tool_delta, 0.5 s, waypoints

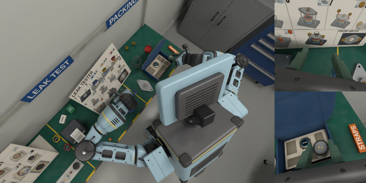R 309 863 495, -48 72 49, 71 -1 71, 37. L -77 863 206, -38 83 41, 72 -1 69, 58. Base. Camera 1003, 6 97 25, 100 -6 0

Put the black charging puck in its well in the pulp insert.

R464503540501500501496 L500500500 B500500500
